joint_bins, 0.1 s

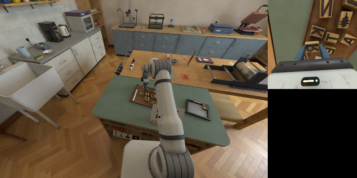R joints -7 58 72 0 51 -90, 725 79 63, 0 0 -100, -99 -12 0, 49. Torso joints 538. Base. Camera 4 155 769, 69 4 -73, 6 -100 0

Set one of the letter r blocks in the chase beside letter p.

132 124 135 128 125 127 95 128 128 128 128
